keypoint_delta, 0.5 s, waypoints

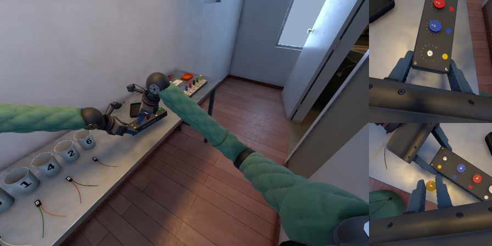R -202 436 522, -50 86 5, -3 -7 100, 19. L -267 520 553, 46 73 50, 73 2 -69, 60. Camera 583, 0 65 76, 100 0 0

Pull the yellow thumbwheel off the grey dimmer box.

R502578493505499503506505465 L490541506516500477496503507
